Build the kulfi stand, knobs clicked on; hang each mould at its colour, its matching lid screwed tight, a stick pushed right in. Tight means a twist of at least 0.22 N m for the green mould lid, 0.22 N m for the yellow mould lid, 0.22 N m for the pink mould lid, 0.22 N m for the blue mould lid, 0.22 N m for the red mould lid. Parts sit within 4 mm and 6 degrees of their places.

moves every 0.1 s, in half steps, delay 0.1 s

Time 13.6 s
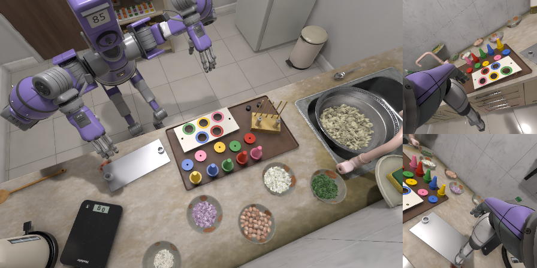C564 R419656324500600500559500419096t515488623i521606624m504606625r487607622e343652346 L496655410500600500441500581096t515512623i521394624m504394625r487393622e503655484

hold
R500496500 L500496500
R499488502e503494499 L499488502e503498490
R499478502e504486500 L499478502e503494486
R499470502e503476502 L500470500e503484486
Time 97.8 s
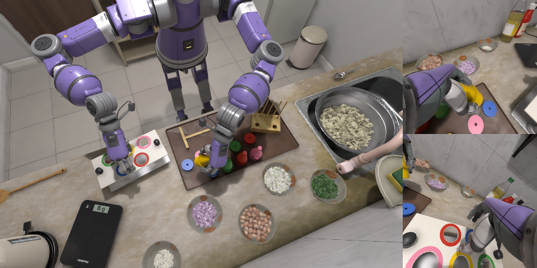C564 R436678314504600492523491403063t515507624i524586626m506586625r490540566e370628393 L500680313446583514478470593033t515478624i524430625m506430625r490457556e557638394

R601502528503482502500e538524450 L532450537533466547500
R604502527503482502500 L535450539538466547500
R604500527502482501500 L536448541539466545500
R604502527502482501500 L535446543540466543500e539514532
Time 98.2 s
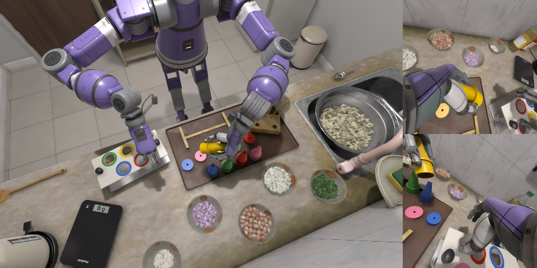C564 R458678320503600495536494407064t515507624i524586626m506586625r490540566e378633382 L506668321418555514472439574033t515478624i524430625m506430625r490457556e569640400

R600506527502482501500 L533448542542468540500
R598514526503482502500 L533444542544470539500
R596526525503482502500 L533442547547468539500i498515496m499517493
R593534526502482501500 L534438549546468536500
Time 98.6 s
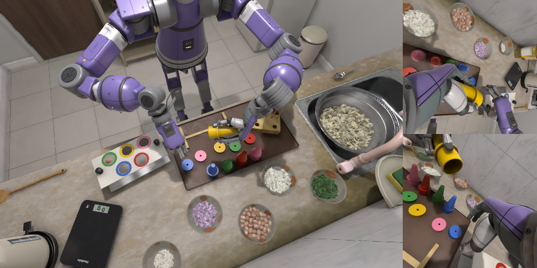C564 R480680326503600497548496413064t515507624i524586626m506586625r490540566e392640371 L513654330403525504479413544033t515478624i524430625m506430625r490457556e578642407

R589544526501482503500e568528470 L536436550548470532500
R592550525501482503500e571528472 L536430553551468532500
R588550523502482501500 L536428553551468527500
R587550525502482501500 L539424557552468525500
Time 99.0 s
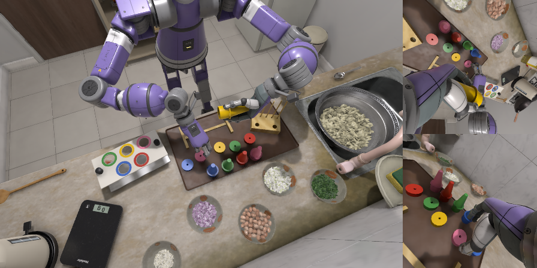C564 R500690331501600498560498420064t515507624i524586626m506586625r490540566e407646364 L520639341401503484496400506033t515478624i523430625m505430625r490457556e587640416

R575542522502484501500 L538422559553470521500
R563536518502488501500 L536420558552470518500
R542524510500492500500 L531428550546474512500
R527516506500494500500 L527438541539478508500
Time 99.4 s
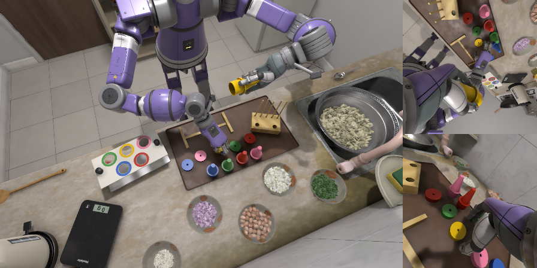C564 R515699336500600500568500427064t515507624i524586626m506586625r490540566e422653362 L529622352408499461514406469033t515478624i523430625m505430625r490457556e595634425

R511508504 L520456530527486506500
L512472519516492504500
L505488507508496502500
hold
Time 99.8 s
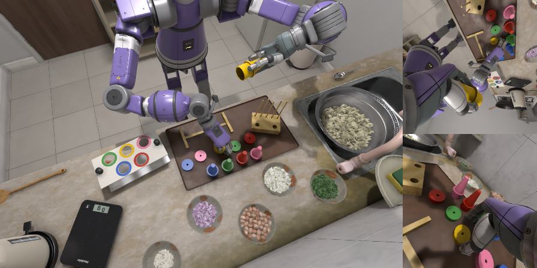C564 R517700337500600500569500428064t515507624i524586626m506586625r490540566e425654362 L533613358412504453521413455033t515478624i523430625m505430625r490457556e598628429

hold
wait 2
R500506500
R500512500
R500522500 Lt501471491
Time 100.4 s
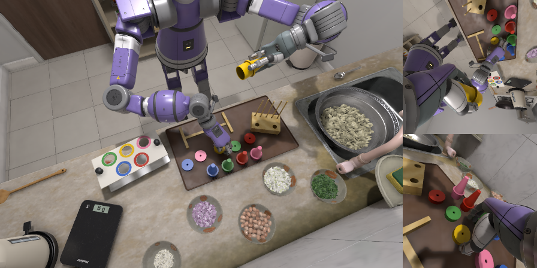C564 R517700337500600500569500428064t515507624i524586626m506586625r490540566e425654362 L533613358412504452521414454033t515478624i523430625m505430625r490457556e598628429

R501528498t500504500i500498500m500497500
R500532500t500506500i500496500m500495500
R502532501501500498500t500506500m500495500e500508504
R500520500t500505500i500496500m500495500
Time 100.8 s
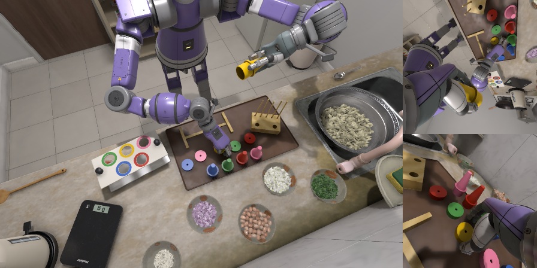C564 R517706336500600500569500428058t515510624i524584626m506584625r490540566e425657363 L533613358412504452521414454033t514478624i523430625m505430625r490457556e598628429

Rt500504500i500496500m500495500
Rt500504500i500495500m500495500
R500500500t500504500i500495500m500495500
Rt500504500i500494500m500495500
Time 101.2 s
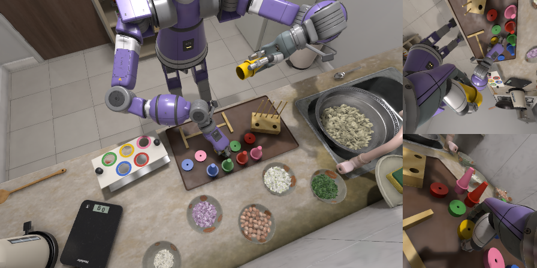C564 R517709336500600501569500428047t515516624i524579626m506578625r490540566e425657363 L533613358412504452521414454033t514478624i523430625m505430625r490457556e598628429

Ri500497500m500498500
Rt501517497i499493498m500493498r500500498
Rt503529493i499488497m500488496r500500497
Rt503532491i498485496m500486495r500500497
Rt503532491i498483497m500484495r500500497
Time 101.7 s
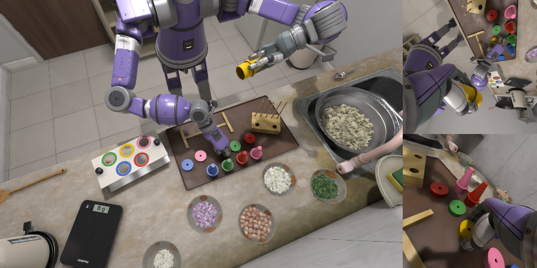C564 R517709336500600500569500428043t515518624i524576625m506575625r490540564e425657363 L533614358412504452521414454033t514478624i523430625m505430625r490457556e598628429

Rr500500497
Rr500500497
Rr500500497
R500492500 L500500500503500502500
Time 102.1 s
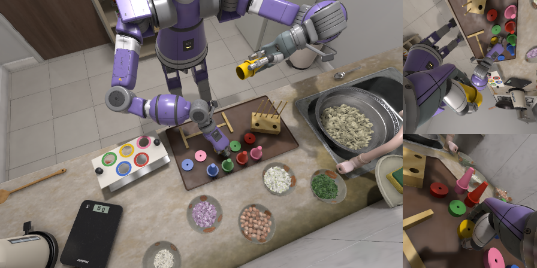C564 R517709336500600500569500428042t515518624i524576625m506575625r490540560e425657363 L533613358412504452521414454033t514478624i523430625m505430625r490457556e598628429

R500482500r500501498 L499500497507500504500
R498464499502502497500 L496500495514500508500
R496446500507502492500 L493500496519500511500
R489424498517504487500r500501498 L493500496524500514500
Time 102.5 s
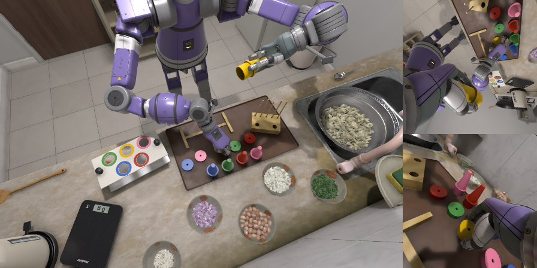C564 R517704336501600501569500428042t515518624i524576626m506575625r490541558e424656363 L532613357412504453524417449033t514478624i523430625m505430625r490457556e597628428

R483410497526508478500 L491500495529500517500
R477400496535510467500 L490500494531500518500
R472398496541512461500r500501500e440470507 L490502494531500518500
R471394495543514458500 L491500495531500518500
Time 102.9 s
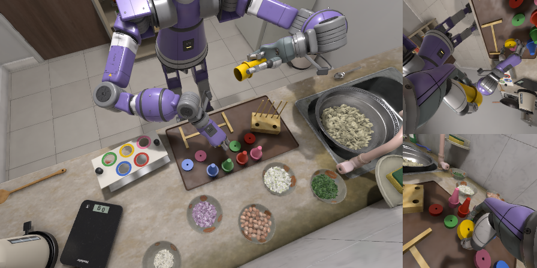C564 R515686337518597518565502424042t515518624i524576626m506575625r490542556e416650362 L531613356412503453533433434033t514478624i523430625m505430625r490457556e595629424

R468392495542514455500 L492500493531500518500
R469398498540512454500 L491502495529500517500
R470398499538512455500 L491502495531500518500
R470396499539514453500 L491502495531500518500
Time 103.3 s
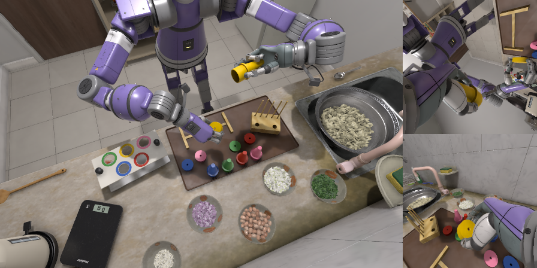C564 R509662337550576542559505419042t515518624i524576626m506575625r490543556e404646366 L529614355411502454540455421033t514478624i523430625m505430625r490457556e593631421

R472400500536512454500 L490500494528500519500
R472398500534512453500 L490500494530500520500
R476398502532512452500e468500523 L492500493531500518500
R479406504530510455500 L491500495531500518500
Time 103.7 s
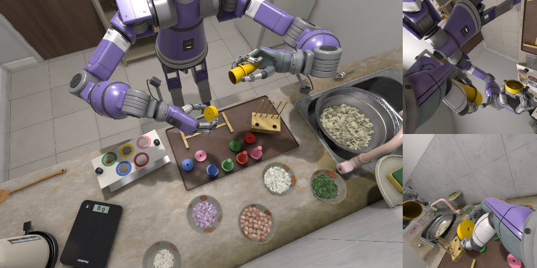C564 R504638337576541551553508415042t515518624i524576626m506575625r490543556e396646371 L527614354411501454545481413033t514478624i523430625m505430625r490457556e591634419

R481410505527508458500 L491502495531500518500
R492430507522506466500 L491504495531500518500
R500450507514504476500 L491500495531500518500
R507472508508502486500 L491500495531500518500
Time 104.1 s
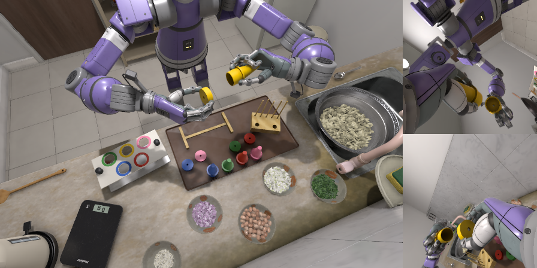C564 R501618338586506550550509414042t515518624i524576626m506575625r490543556e392647374 L525614353411500454546508411033t514478624i523430625m505430625r490457556e589638419

R509488508 L491502495531500518500e501514503
L490502494530500520500
L490500494530500520500
L491500495531500518500
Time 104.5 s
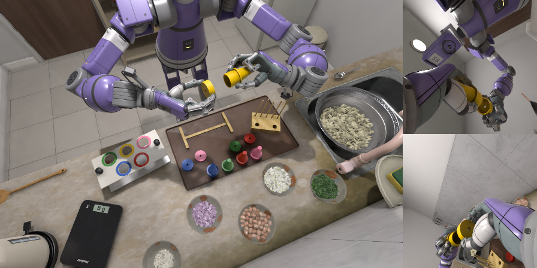C564 R502614340587499550549509414042t515518624i524576626m506575625r490543556e392647374 L523614352411499454543534416033t514478624i523430625m505430625r490457556e589641419

L491502495529500517500
L490500497529500517500
L490500497529500517500
L493502496526500515500
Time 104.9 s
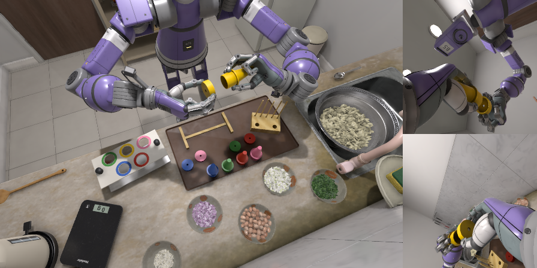C564 R502614340587499550549509414042t515518624i524576626m506575625r490543556e392647374 L521614351411498454536558427033t514478624i523430625m505430625r490457556e588646421

L493502496523500513500
L495500497517500510500
L498500499509498508500
L500500500
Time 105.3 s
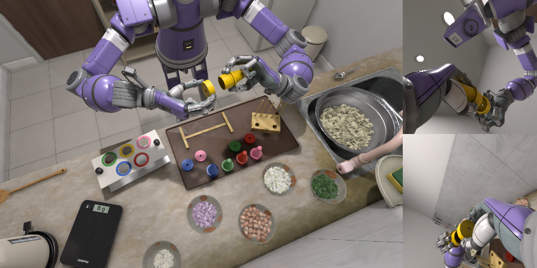C564 R502614340587499550549509414042t515518624i524576626m506575625r490543556e392647374 L519614350411497454530573438033t514478624i523430625m505430625r490457556e588649422

L500500500500500500500
hold
hold
R508500507 L499500502499500502500
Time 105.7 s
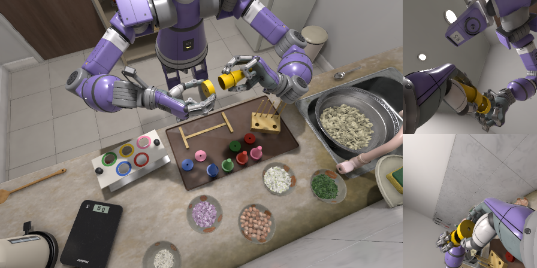C564 R502614340587499550549509414042t515518624i524576626m506575625r490543556e392647374 L519614350412497453529574440033t514478624i523430625m505430625r490457556e588649423

R517498514499500502500 L498500503500500504500
R526498519 Lt503471492m500517492
R528500519499500502500 L500500500499500502500
R526500515
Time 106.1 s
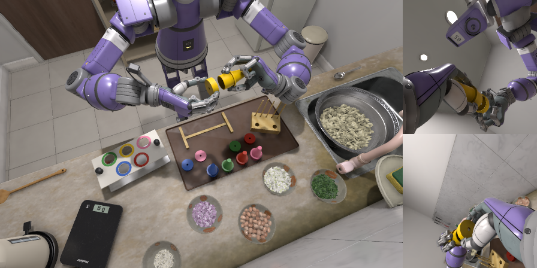C564 R505614342587500550549509414042t515518624i524576626m506575625r490543556e393647372 L519614350412495453528575440033t514478624i523430625m505430625r490457556e588650423

R519500511
R514500508
R510500506 L499498502498500499500
R507500504507500504500 L500500500486500492500
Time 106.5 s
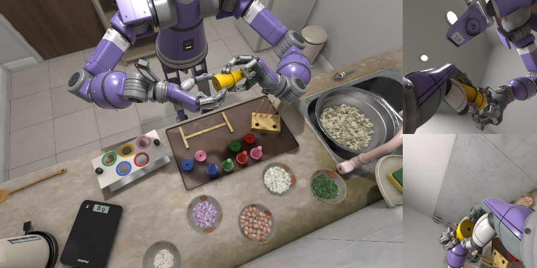C564 R510614345587501550549509413042t515518624i524576626m506575625r490543556e395646371 L519614350412494453528574439033t514479624i523431625m505431624r490457556e588651423

R503500502514500508500 L500500500472500484500
R500500500521500512500 L499500497457500475500
R500500500528500516500e498470492 L499500497444500468500
R500498500531500518500 L498500499438498464500t501470491
